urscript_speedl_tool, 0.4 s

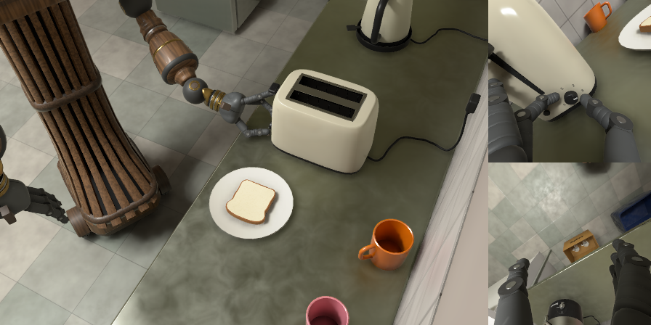R -495 895 512, 0 100 0, 85 0 53, 126, tips 0 -75 145, 23 74 147, 0 74 147, -23 74 147. L 12 1106 952, 89 18 -41, -41 70 -59, 31, tips 0 26 145, 23 -100 131, 0 -23 147, -23 -100 131. Camera 1150, -4 80 59, 100 5 0

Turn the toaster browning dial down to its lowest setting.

speedl(in_tool([0.000, 0.000, 0.000, 0.00, 0.00, 0.00]), a=5) # right
rq_move(0) # right
set_thumb([0.000, 0.000, 0.000]) # right
set_index([0.000, 0.000, 0.000]) # right
set_middle([0.000, 0.000, 0.000]) # right
set_ring([0.000, 0.000, 0.000]) # right
speedl(in_tool([-0.002, 0.006, -0.001, 0.01, 0.00, 0.05]), a=5) # left
rq_move(216) # left
set_thumb([0.000, -0.009, -0.004]) # left
set_index([0.000, 0.000, 0.000]) # left
set_middle([0.000, 0.014, -0.004]) # left
set_ring([0.000, 0.000, 0.000]) # left
